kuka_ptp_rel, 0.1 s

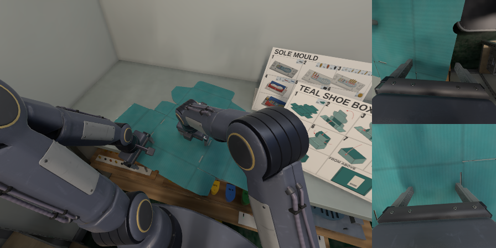R joints -57 61 -14 80 -17 48 64, 449 164 17, 25 -2 -97, -10 -99 0, 109. L joints 23 0 -8 140 -22 18 -110, 293 326 16, 28 -3 -96, -96 10 -28, 110. Torso joints 472. Base. Head 23 50. Camera 41 32 631, 59 24 -77, 39 -92 0

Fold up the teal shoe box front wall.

R: PTP_REL {A1 0.01, A2 -0.08, A3 -0.02, A4 0.15, A5 -0.02, A6 -0.08, A7 -0.01}
R: GRIP(110.0)
